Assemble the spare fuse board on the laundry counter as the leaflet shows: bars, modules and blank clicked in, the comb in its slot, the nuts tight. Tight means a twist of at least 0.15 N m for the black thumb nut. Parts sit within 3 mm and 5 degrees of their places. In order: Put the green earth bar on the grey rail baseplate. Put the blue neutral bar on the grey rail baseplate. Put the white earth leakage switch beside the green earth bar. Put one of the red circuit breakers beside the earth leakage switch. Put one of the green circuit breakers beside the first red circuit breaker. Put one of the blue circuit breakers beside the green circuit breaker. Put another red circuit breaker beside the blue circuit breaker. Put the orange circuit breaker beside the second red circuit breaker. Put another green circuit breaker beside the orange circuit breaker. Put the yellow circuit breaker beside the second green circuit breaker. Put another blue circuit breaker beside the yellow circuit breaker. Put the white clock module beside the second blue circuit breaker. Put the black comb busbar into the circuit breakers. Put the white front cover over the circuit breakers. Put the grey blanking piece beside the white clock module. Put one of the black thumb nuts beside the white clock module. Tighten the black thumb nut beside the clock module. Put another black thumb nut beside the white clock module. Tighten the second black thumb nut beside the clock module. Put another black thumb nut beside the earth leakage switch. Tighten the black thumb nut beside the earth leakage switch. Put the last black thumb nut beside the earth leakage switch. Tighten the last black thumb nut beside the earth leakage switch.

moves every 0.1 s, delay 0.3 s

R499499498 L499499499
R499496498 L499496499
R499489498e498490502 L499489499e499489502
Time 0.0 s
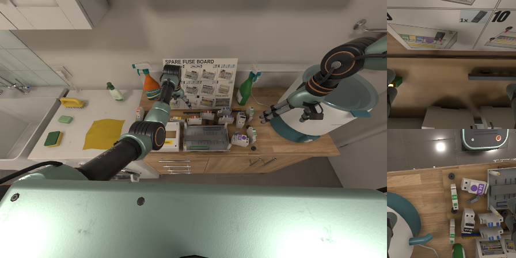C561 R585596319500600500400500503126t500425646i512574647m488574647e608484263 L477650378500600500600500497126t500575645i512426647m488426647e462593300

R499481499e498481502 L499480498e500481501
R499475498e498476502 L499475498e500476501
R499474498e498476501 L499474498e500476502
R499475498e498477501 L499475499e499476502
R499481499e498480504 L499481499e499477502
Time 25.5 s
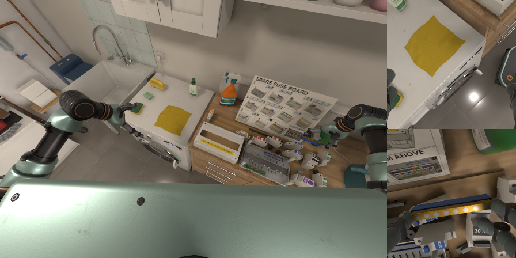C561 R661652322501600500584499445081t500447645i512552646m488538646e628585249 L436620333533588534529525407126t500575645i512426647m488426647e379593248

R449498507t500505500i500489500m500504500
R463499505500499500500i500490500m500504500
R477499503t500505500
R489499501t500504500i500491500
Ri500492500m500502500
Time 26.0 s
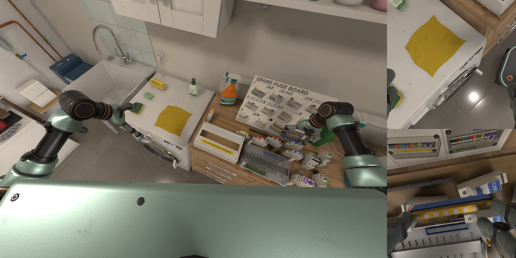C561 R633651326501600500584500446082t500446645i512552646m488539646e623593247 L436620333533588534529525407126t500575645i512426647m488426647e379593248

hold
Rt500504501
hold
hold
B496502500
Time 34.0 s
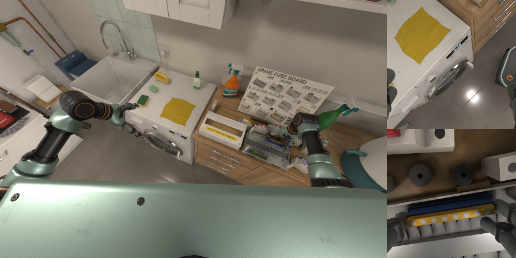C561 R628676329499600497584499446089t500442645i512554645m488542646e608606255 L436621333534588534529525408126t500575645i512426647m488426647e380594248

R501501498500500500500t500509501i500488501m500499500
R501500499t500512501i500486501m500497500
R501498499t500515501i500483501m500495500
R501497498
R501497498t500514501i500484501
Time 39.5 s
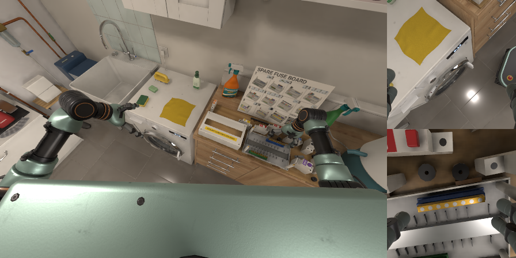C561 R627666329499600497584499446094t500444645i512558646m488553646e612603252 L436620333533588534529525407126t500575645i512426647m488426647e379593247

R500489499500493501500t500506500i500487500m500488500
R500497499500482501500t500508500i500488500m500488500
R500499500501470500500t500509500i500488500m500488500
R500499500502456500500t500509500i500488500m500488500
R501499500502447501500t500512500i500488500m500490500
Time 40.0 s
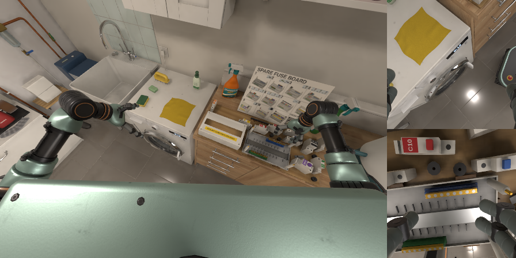C561 R627656329498600497588500453067t500453645i512539646m488534646e617599251 L436620333533588534529525407126t500575645i512426647m488426647e379593248

R501499499502443501500t500512500i500489500m500495500
R500499500502442500500t500512500i500495500m500497500
R500499500502443500500t500512500i500496500
R500499500501448500500t500503499i500497499m500496499
R501499499501459500500t500511496i500488497m500489497
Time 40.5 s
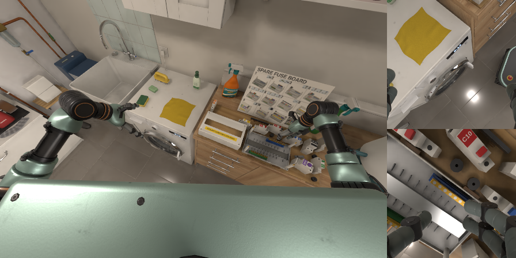C561 R627655329499600499593501536035t500469645i512521646m488520646e617599251 L436620333533588534529525407126t500575645i512426647m488426647e379593247

R500500499501471500500t500501500i500499500m500499500
R500500499501485500500t500510497i500495498m500495498
R499502499500494500500t500498503i500505502m500505502
R500513499t500501500i500499500m500499500
R499525499t500497502i500505502m500505502
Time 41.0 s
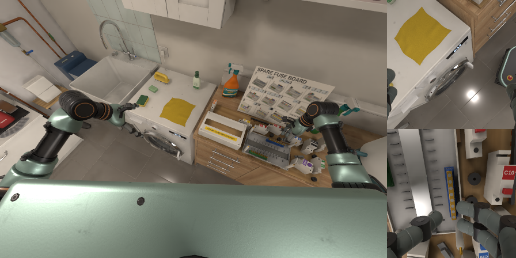C561 R628656329499600500545500589017t500480644i512515645m488514645e617598250 L436620333533588534529525407126t500575645i512426647m488426647e379593247

R500529499i500503501
R500523499t500498501
R500513499
hold
hold
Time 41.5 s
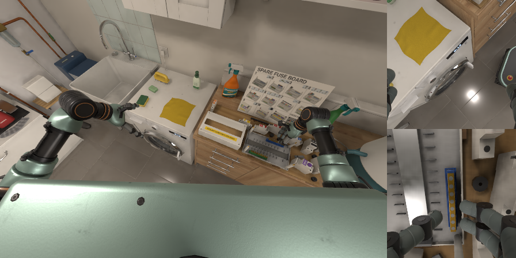C561 R628666330499600500543501590021t500480645i512518647m488518647e613602251 L436620333533588534529525407126t500575645i512426647m488426647e379593247

hold
hold
R500503499
R500507500
R499512500500500499500
R500514500
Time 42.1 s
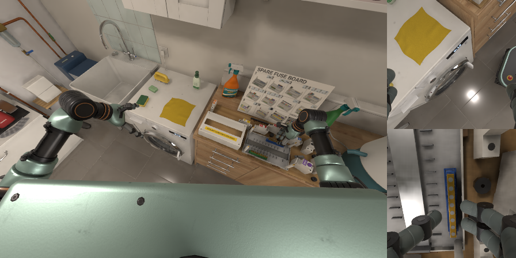C561 R628668330499600500543500590022t500480645i512519647m488519647e612603252 L436620333533588534529525407126t500575645i512426647m488426647e379593248

R500512499
R500508499
hold
hold
hold
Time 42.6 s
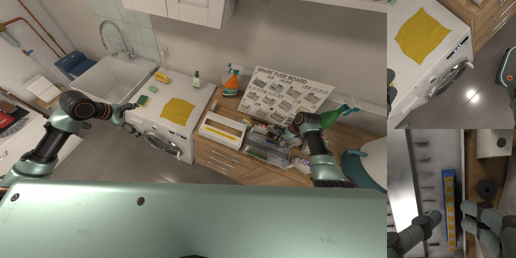C561 R628674330500600500543500590022t500480645i512519647m488519647e609605253 L436620333533588534529525407126t500575645i512426647m488426647e379593247

Rt500505500i500495500m500495500
hold
Rt500505500i500495500m500494500
Rt500505500i500495500m500494500
Rt500505500i500495500m500494500
Rt500499500i500494500m500499500
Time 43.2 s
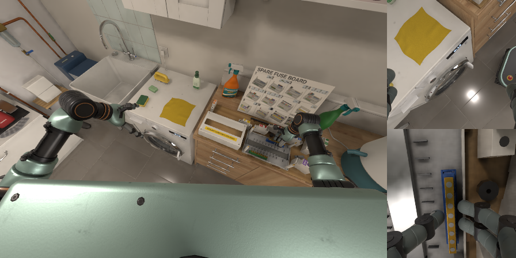C561 R628675330500600500543500590014t500484645i512515647m488515647e609606253 L436620333533588534529525407126t500575645i512426647m488426647e379593247

Rt500511495i500491496m500490496
Rt500524487i500483491m500481490
Rt500533480i500476486m500475486
Rt500531481i500477487
R500500499i500476487
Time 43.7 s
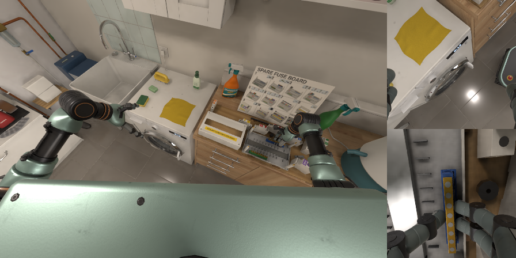C561 R628675330500600500543500590007t500486645i512511647m488511647e609605253 L436620333533588534529525407126t500575645i512426647m488426647e379593247

R500501499
R499505499
R499511499
R500514499
R500514499
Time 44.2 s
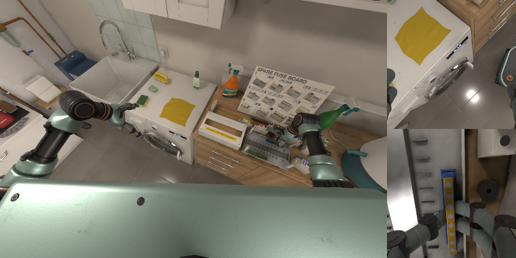C561 R628675330501600500543500590005t500488645i512510646m488510646e609606253 L436620333533588534529525407126t500575645i512426647m488426647e379593248

R500510499
R500505499
R500500499
R500496499
R500494499
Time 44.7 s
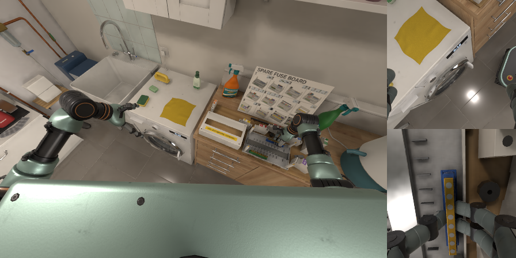C561 R629676331501600500543499590005t500488644i512510646m488510646e609606255 L436621334534588534529525408126t500575645i512426647m488426647e380594249

hold
hold
hold
hold
R500499499t500526485i500480490m500479490
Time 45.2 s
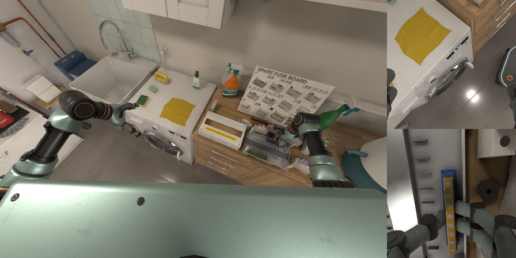C561 R627675330500600500543500590006t500488644i512510646m488510646e608606253 L436620333533588534529525407126t500575645i512426647m488426647e379593247

R500500499t500512495i500491497m500491497
Rt500499500i500501500m500501500
R500497499t500498500i500502500m500502500
R500489499t500498499i500503499m500503499
R500478499t500497499i500503499m500503499
R501464498t500490500i500511500m500511500
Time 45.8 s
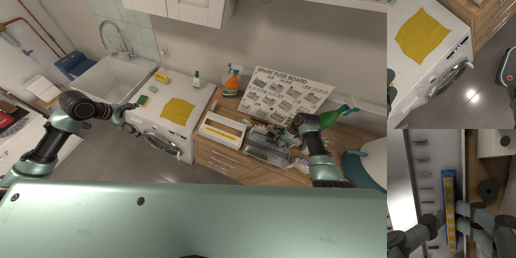C561 R628675330500600500543500590008t500486645i512511646m488511647e608606253 L436620333533588534529525407126t500575645i512426647m488426647e379593247

R505454497500501500500t500481501i500519501m500519501
R519457495500503500500t500481501i500521501m500521501
R535470492500505501500
R556485489500508501500
R570495487500510501500
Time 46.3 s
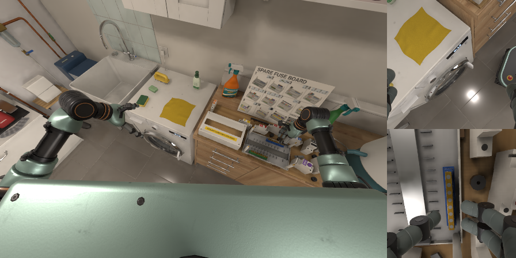C561 R629661330501600500543499590030t500475645i512522646m488522646e615601251 L436620333533588534529525407126t500575645i512426647m488426647e379593247

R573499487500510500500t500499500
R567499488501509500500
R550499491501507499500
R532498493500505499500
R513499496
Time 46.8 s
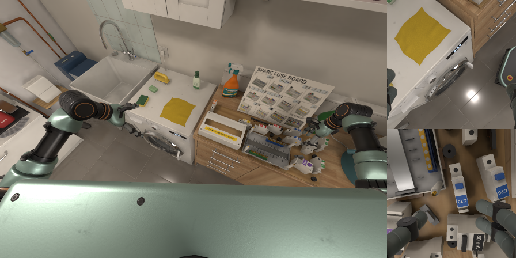C561 R657654325499600500555500583057t500463645i512537647m488537647e625588252 L436620333533588534529525407126t500575645i512426647m488426647e378593248

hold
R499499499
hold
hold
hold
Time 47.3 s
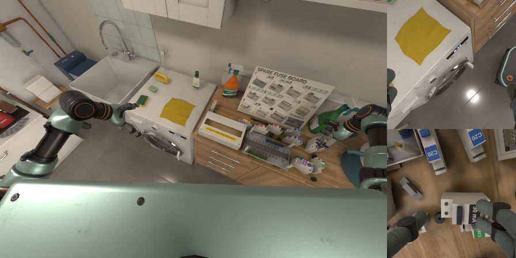C561 R672654322499600500562500579057t500462645i512537647m488537647e626584258 L436620333533588534529525407126t500575645i512426647m488426647e379593247

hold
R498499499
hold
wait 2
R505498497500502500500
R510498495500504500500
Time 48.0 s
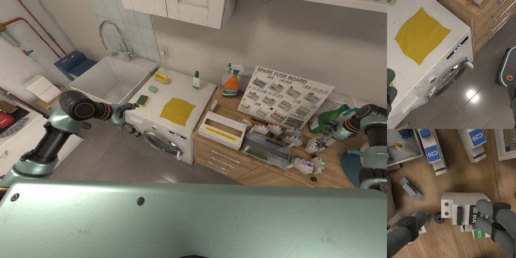C561 R672654322500600500561500579057t500462645i512537647m488537647e626585258 L436620333533588534529525407126t500575645i512426647m488426647e379593247

R513498493500505500500
R512498493500505500500
R508498496
hold
R499499499
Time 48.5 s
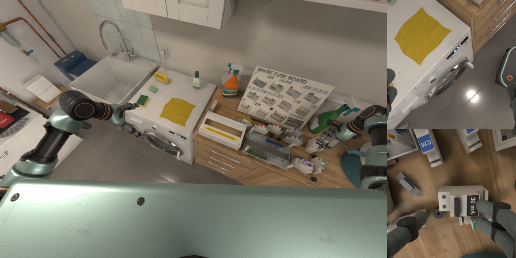C561 R676654320500600500566500576057t500462645i512537647m488537647e626583259 L436620333533588534529525407126t500575645i512426647m488426647e379593247

hold
hold
B504497501
B510493502
B511493502
